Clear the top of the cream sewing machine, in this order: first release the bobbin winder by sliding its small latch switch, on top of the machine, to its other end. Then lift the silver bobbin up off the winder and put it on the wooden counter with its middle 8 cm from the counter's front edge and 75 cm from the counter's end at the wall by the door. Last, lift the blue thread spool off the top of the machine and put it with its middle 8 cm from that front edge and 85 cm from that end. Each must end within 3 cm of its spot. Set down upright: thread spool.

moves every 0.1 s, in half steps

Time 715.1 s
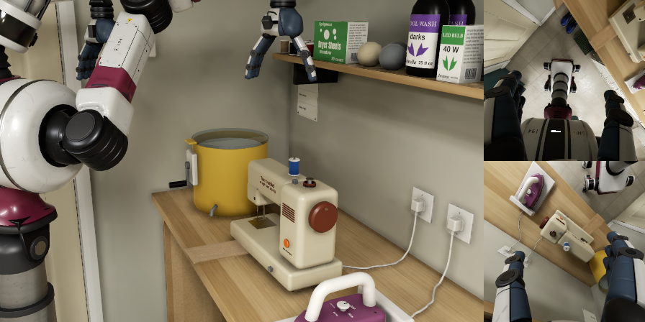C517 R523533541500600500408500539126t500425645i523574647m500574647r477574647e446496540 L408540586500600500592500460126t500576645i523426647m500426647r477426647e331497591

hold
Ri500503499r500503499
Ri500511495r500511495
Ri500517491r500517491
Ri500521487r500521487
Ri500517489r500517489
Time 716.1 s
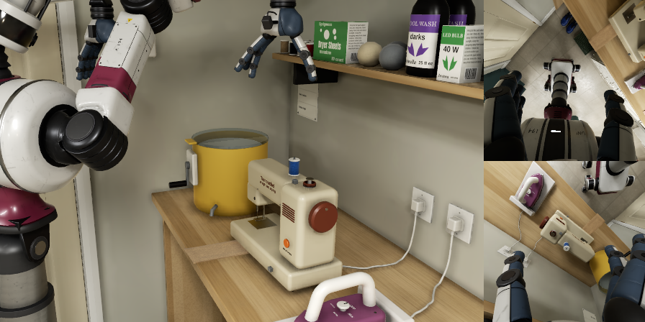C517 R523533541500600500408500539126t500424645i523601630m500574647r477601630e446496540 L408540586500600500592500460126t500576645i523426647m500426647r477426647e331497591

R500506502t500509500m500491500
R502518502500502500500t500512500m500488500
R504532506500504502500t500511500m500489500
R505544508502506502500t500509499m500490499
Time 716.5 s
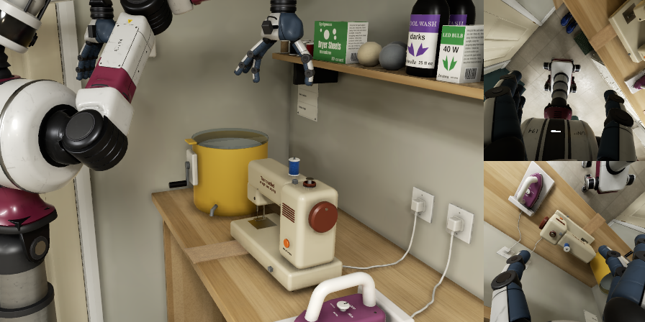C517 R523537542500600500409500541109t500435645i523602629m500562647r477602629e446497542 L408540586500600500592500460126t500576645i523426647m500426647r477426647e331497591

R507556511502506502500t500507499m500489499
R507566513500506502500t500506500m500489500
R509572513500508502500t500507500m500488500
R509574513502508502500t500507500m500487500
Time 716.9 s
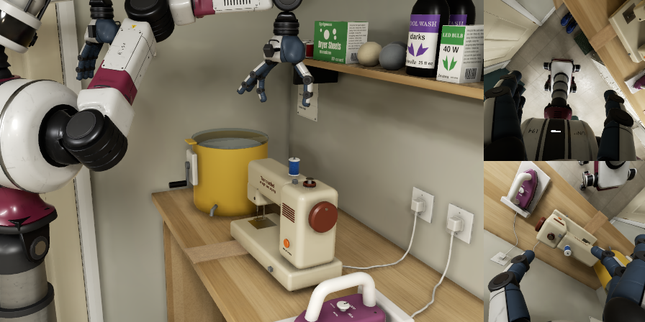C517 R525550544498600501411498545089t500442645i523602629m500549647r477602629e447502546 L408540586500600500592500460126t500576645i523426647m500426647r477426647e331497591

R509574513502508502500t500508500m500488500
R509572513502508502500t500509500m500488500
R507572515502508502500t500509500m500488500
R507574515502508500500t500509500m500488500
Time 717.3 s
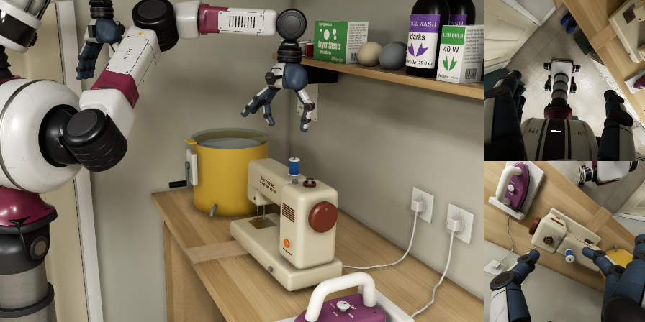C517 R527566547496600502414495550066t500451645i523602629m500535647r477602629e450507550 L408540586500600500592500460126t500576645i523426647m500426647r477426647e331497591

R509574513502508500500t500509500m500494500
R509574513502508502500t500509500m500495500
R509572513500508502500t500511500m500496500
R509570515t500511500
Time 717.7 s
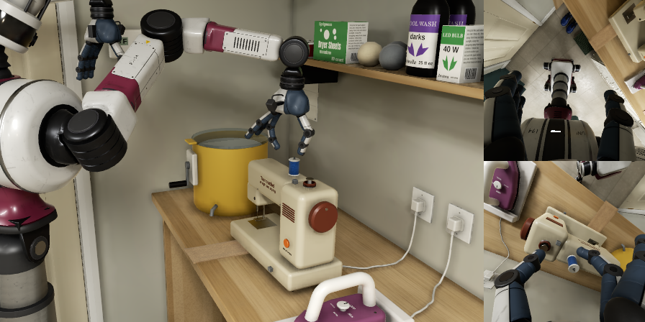C517 R528582550495600503417494555048t500461645i523602629m500527647r477602629e453514554 L408540586500600500592500460126t500576645i523426647m500426647r477426647e331497591

R507562513500502500500t500512500
R505554510t500503499m500494499
R505540508t500511497i500498502m500482494r500498502
R504526506t500504499i500500501m500497499r500500501
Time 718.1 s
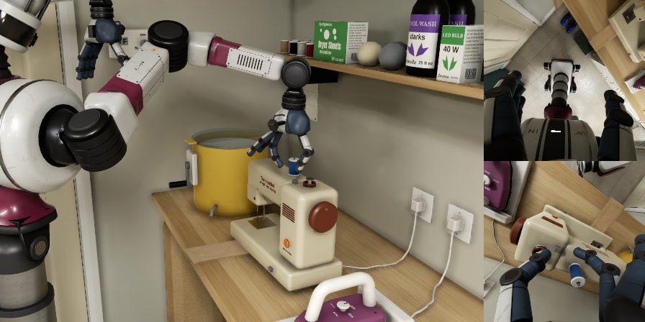C517 R530593552495600503418494556031t500470645i523602629m500519645r477602629e455520557 L408540586500600500592500460126t500576645i523426647m500426647r477426647e331497591

R502514504t500511498i500498502m500491497r500498502
Rt500501501i500501499m500510503r500501499
Rt500499501
hold
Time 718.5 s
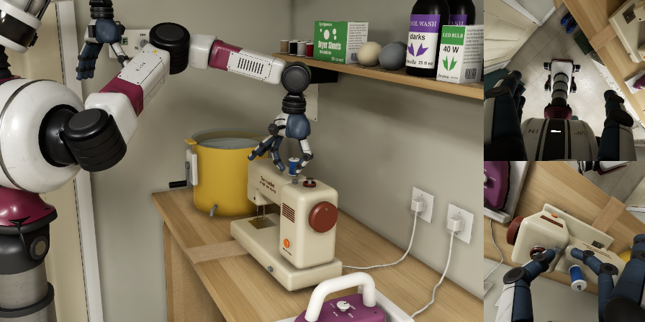C517 R530595553495600503418494556027t500476644i523602630m500520646r477602630e456520557 L408540586500600500592500460126t500576645i523426647m500426647r477426647e331497591

hold
R502510500
R502522500
R502528500
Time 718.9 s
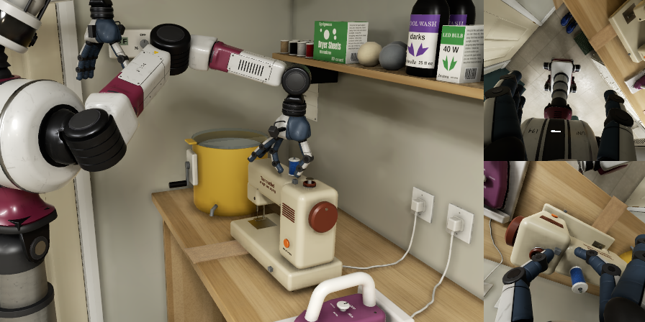C517 R530597553495600503418494556032t500474645i523603629m500524646r477603629e456521557 L408540586500600500592500460126t500576645i523426647m500426647r477426647e331497591

R502526502
R500520506
R497512510
R495506516
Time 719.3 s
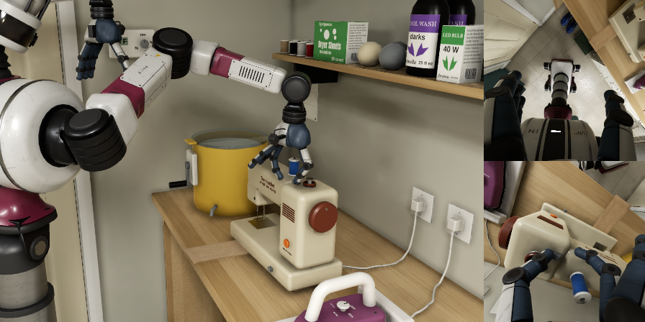C517 R530601554495600503418494556033t500473645i523603629m500524646r477603629e457524558 L408540586500600500592500460126t500576645i523426647m500426647r477426647e331497591

R493504518
R490504521t500502500
R490504523t500504500
R492504525t500505500
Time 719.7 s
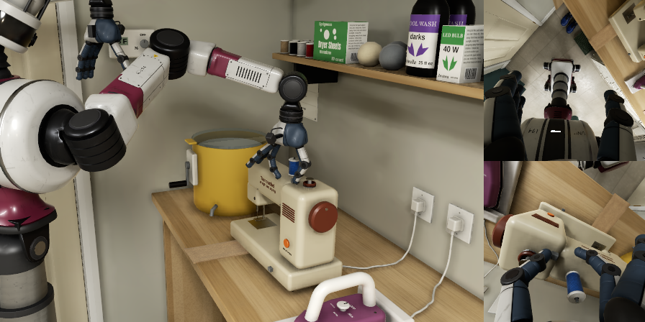C517 R529602556495600503418495557036t500470645i523603629m500524646r477603629e455524559 L408540586500600500592500460126t500576645i523426647m500426647r477426647e331497591

R492504521t500506499
R495504516t500506499
Rt500508499
Rt500509499
Rt500510498
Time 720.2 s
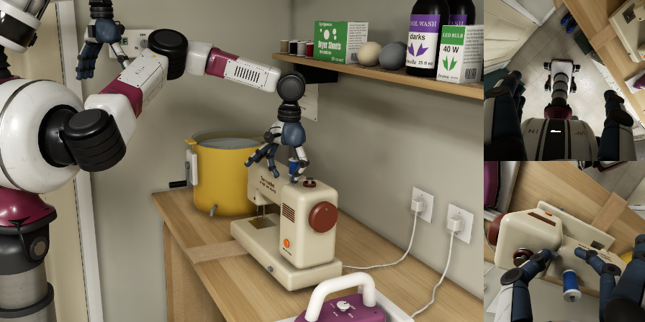C517 R528601558496600502418495557037t500469646i523603629m500524646r477603629e454524560 L408540586500600500592500460126t500576645i523426647m500426647r477426647e331497591

Rt500511498
R500502506t500512498
R504498496t500513498
R511486489
R519466483t500511498
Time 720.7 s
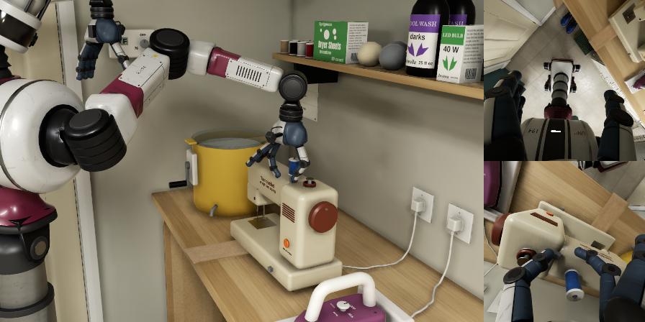C517 R529601557495600503418494557032t500474645i523603629m500524646r477603629e455524559 L408540586500600500592500460126t500576645i523426647m500426647r477426647e331497591

R534460476t500506498
R556478470t500496500
R564496471t500493501
R552502478
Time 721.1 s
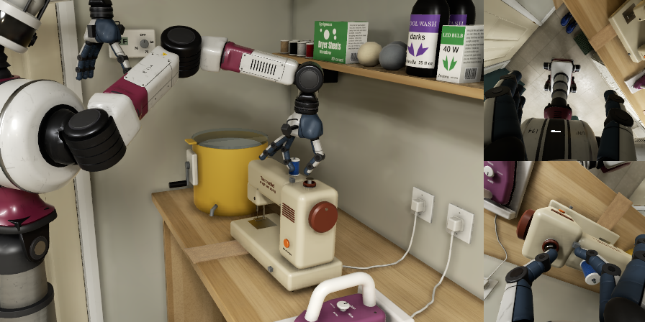C517 R539595551495600503418494556028t500479644i523603629m500524646r477603629e464523554 L408540586500600500592500460126t500576645i523426647m500426647r477426647e330497591

R529500488t500495501
R510498495
hold
R500502500
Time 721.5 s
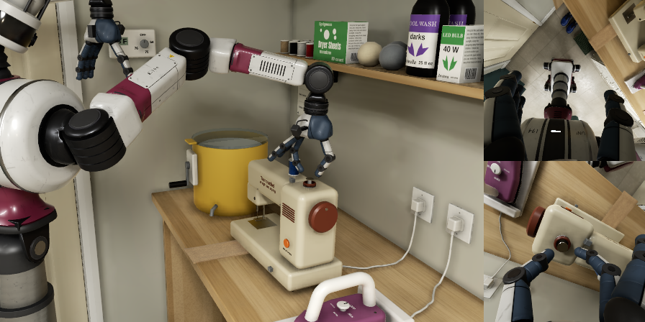C517 R543595549495600503418494556032t500474645i523603629m500524646r477603629e468523552 L408540586500600500592500460126t500576645i523426647m500426647r477426647e331497591

hold
hold
hold
R500508500
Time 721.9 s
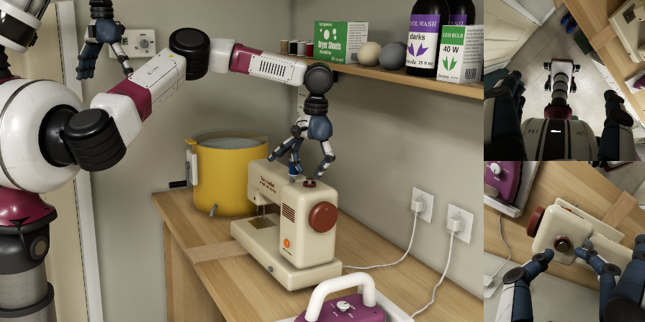C517 R543595549495600503418494556032t500474645i523603629m500524646r477603629e468523552 L408540586500600500592500460126t500576645i523426647m500426647r477426647e331497591

R502518500
R502522498
R502520498t500504500m500496500
R500514498t500505500m500495500
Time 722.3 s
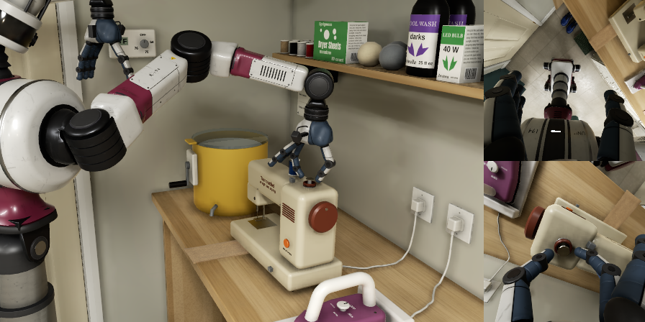C517 R544599549495600503417494556031t500474645i523603629m500523646r477603629e469525553 L408540586500600500592500460126t500576645i523426647m500426647r477426647e331497591

R500506500
Rt500505500m500495500
R500500500t500505500m500495500
Rt500505500m500495500
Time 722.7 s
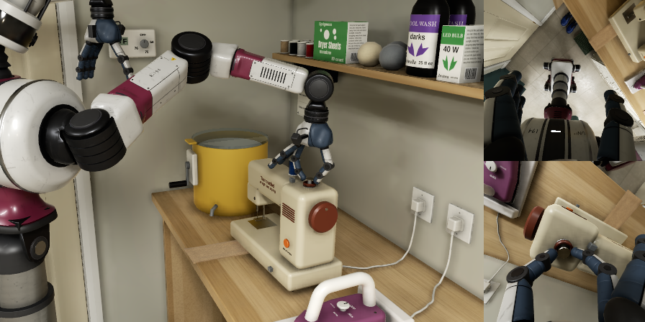C517 R544600549495600503417494556020t500480645i523603629m500517647r477603629e469526553 L408540586500600500592500460126t500576645i523426647m500426647r477426647e331497591

Rt500500501m500495500
Rt500505498i500499501m500492497r500499501
Rt500515494i500496504m500478490r500496504
Rt500524488i500494505m500466480r500494505
Rt500525487i500494505m500465478r500494505
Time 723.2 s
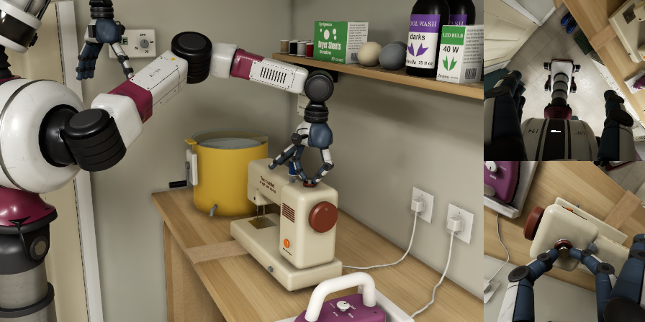C517 R544600549495600503417494556015t500482644i523600632m500515646r477600632e469526553 L408540586500600500592500460126t500576645i523426647m500426647r477426647e331497591

Rt500525488i500494505m500464479r500494505
Ri500494505m500464479r500494505
R500498500i500493505r500493505
R500496500i500494504r500494504
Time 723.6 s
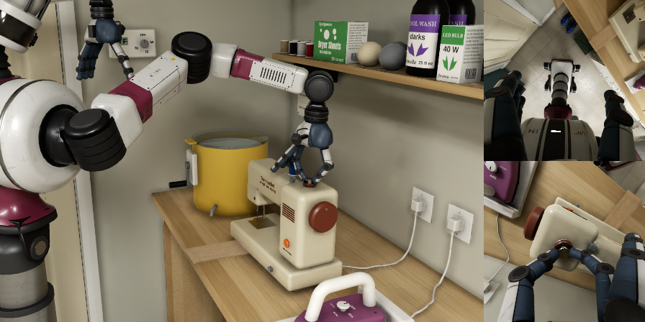C517 R544600549495600503418494556014t500483644i523593638m500515646r477593638e469526553 L408540586500600500592500460126t500576645i523426647m500426647r477426647e331497591

R500492500
R500488500i500495503r500495503
R500482500
R500476500i500495503r500495503
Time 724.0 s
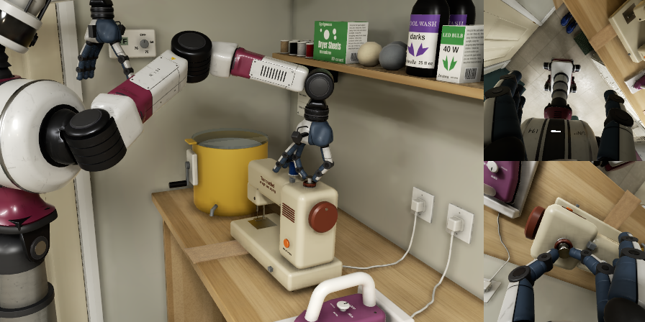C517 R544598549495600503418494556014t500483644i523587641m500515646r477587641e469525553 L408540586500600500592500460126t500576645i523426647m500426647r477426647e331497591

R500476500
R500480500
R500488500
hold
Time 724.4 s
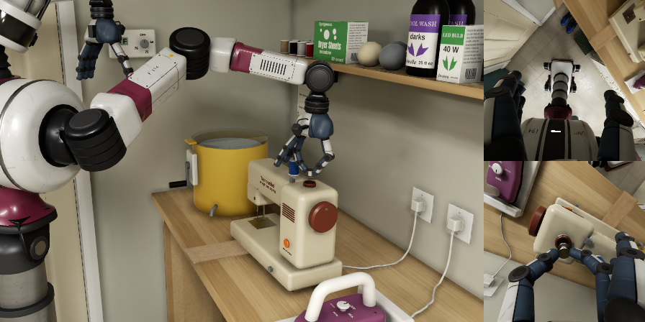C517 R544594549495600503417494556014t500483644i523584643m500515646r477584643e468523552 L408540586500600500592500460126t500576645i523426647m500426647r477426647e331497591

hold
hold
Re503484490
Re506468476
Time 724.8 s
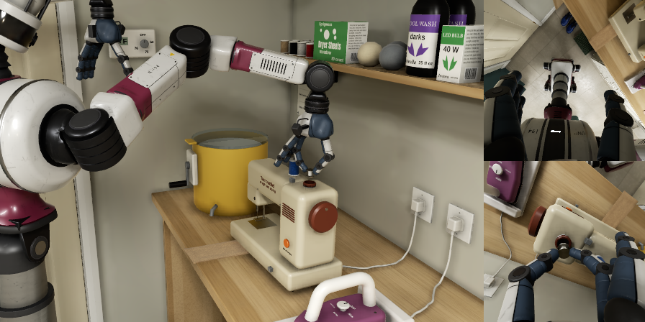C517 R544594549495600503417494556014t500483644i523584643m500515646r477584643e468522551 L408540586500600500592500460126t500576645i523426647m500426647r477426647e331497591

Re508458469
Re509458465
R488498501e496462476
R468498500e474472494
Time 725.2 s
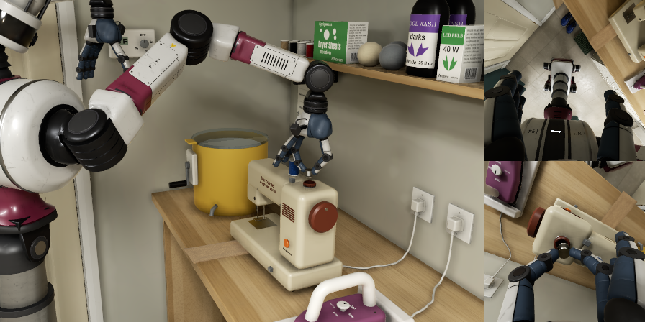C517 R542594549495600503418494556014t500483644i523584643m500515646r477584643e469514545 L409540586500600500592500460126t500576645i523426647m500426647r477426647e330497591

R440498502e449472510
R414500502
R400506501
R396518498e419468510
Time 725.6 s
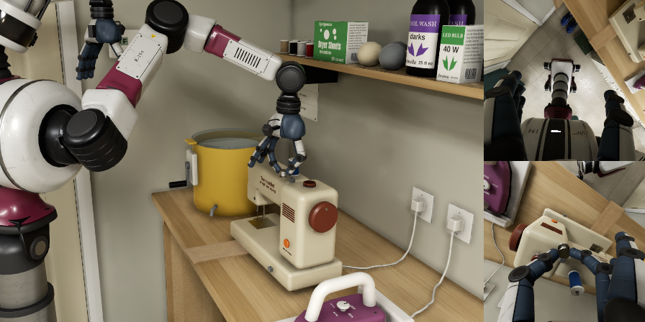C517 R524595549496600503417494556014t500483644i523584643m500515646r477584643e455507548 L408540586500600500592500460126t500576645i523426647m500426647r477426647e331497591

R402538501e431478507
R414560500e449494512
R430580499
R448594500
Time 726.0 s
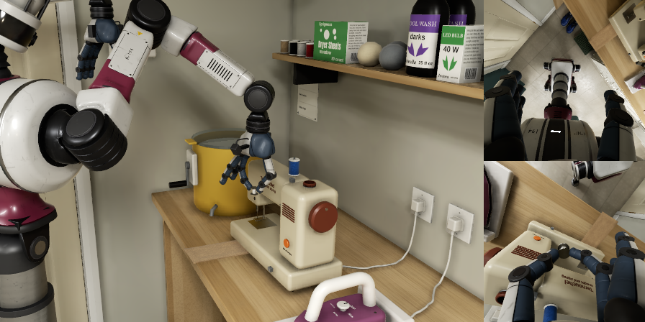C517 R507609549495600503417494556014t500483644i523584643m500515646r477584643e444505551 L408540586500600500592500460126t500576645i523426647m500426647r477426647e331497591

R464602501
R478606500
R484608499
R486610499
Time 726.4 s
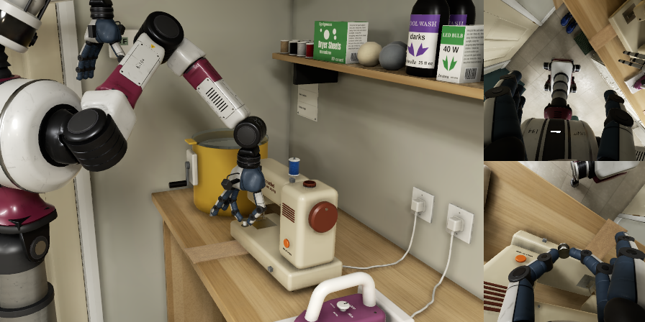C517 R502632549495600503418494556014t500483644i523584643m500515646r477584643e449514556 L408540586500600500592500460126t500576645i523426647m500426647r477426647e330497591

R484610501e553552512
R484608501e554556508
R486604501
R490602499
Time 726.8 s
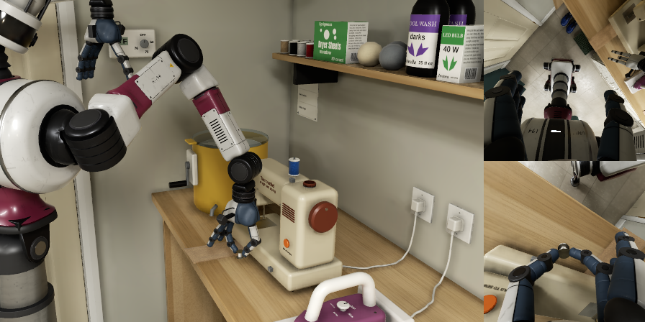C517 R499655549495600503418494556014t500483644i523584643m500515646r477584643e460527558 L408540586500600500592500460126t500576645i523426647m500426647r477426647e330497591

R494586500
R498564500
R500542500
R500526500
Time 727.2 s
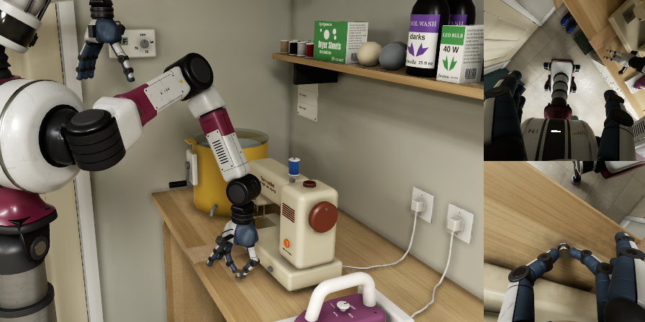C517 R498667549495600503418494556014t500483644i523584643m500515646r477584643e466538560 L408540586500600500592500460126t500576645i523426647m500426647r477426647e331497591

R500514500
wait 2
Rt500517493i500499500m500473487r500499500
R500500500t500505498i500499500m500492497r500499500
Rt500499500i500501500m500501500r500501500
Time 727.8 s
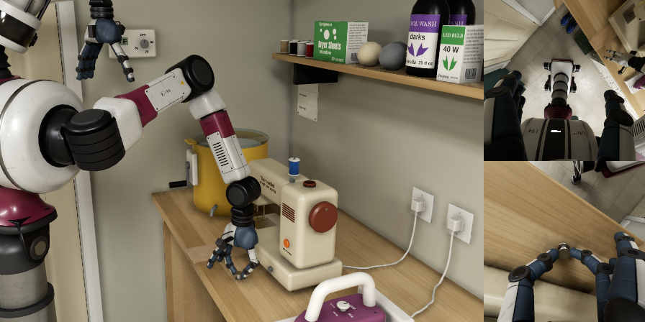C517 R498668549495600503418494556016t500482644i523583643m500516646r477583643e467539560 L408540586500600500592500460126t500576645i523426647m500426647r477426647e331497591

Rt500498500i500501500m500502500r500501500
Rt500497500m500503500
Rt500496500i500500499m500504500r500500499
Rt500486500i500508495m500514500r500508495
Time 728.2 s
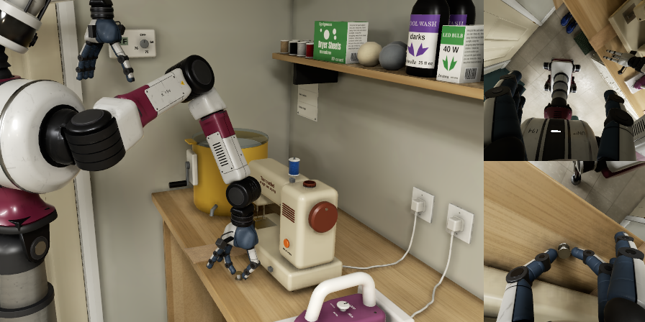C517 R498668549495600503418494556024t500479644i523584643m500520646r477584643e467539560 L408540586500600500592500460126t500576645i523426647m500426647r477426647e331497591

Rt500488500i500511493m500512500r500511493
R500490500i500512492r500512492
R500470500t500496500i500508494r500508494
R502444502i500506495r500506495
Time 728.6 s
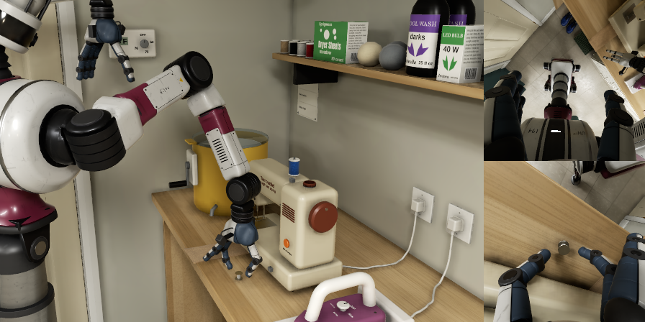C517 R498664549495600503418494556045t500468644i523597634m500531646r477597634e466537559 L408540586500600500592500460126t500576645i523426647m500426647r477426647e331497591

R506416504i500505496r500505496
R510398507i500505495
R513390509r500504496
R517388509i500502498r500504497
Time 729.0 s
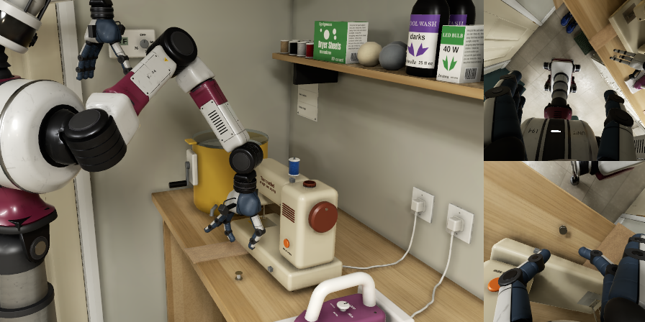C517 R500643551495600504417494556045t500468645i523599632m500531646r477600632e457523558 L408540586500600500592500460126t500576645i523426647m500426647r477426647e331497591

R519388511i500504496r500503497
R519388511i500504496
R517388511e457448479
R519388513
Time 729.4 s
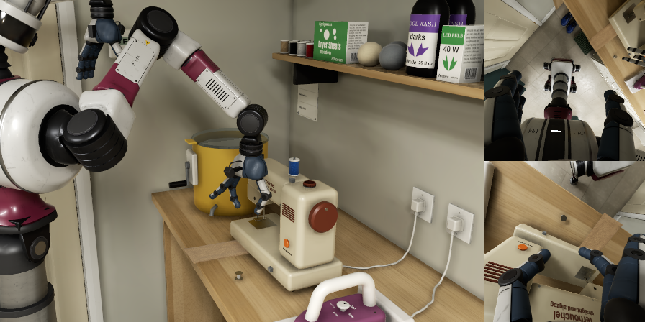C517 R504619553495600504418494556045t500468645i523599632m500531646r477602629e446512555 L408540586500600500592500460126t500576645i523426647m500426647r477426647e331497591

R523388514
R533392518
R544400527
R559416539i500504496
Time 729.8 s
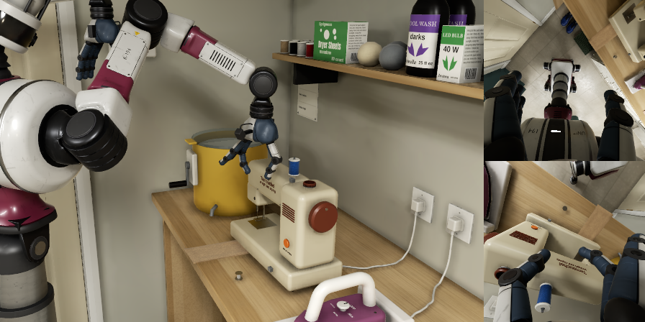C517 R512597558495600503418494556045t500468645i523599633m500531646r477603629e442505551 L408540586500600500592500460126t500576645i523426647m500426647r477426647e331497591

R577434548
R586454553
R590476553
R579490548i500504496
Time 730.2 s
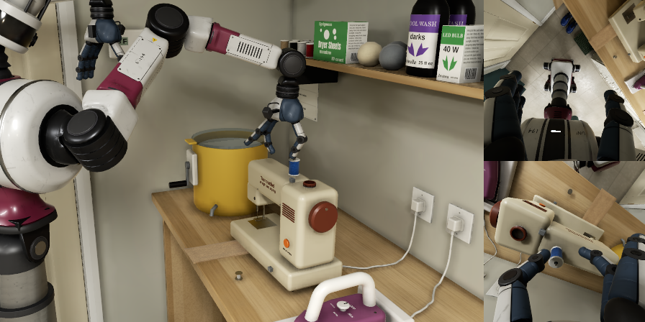C517 R529588568495600503418494556045t500468645i523598633m500531646r477603629e455510551 L408540586500600500592500460126t500576645i523426647m500426647r477426647e330497591

R558500534
R535502521
R515502509
Ri500504496
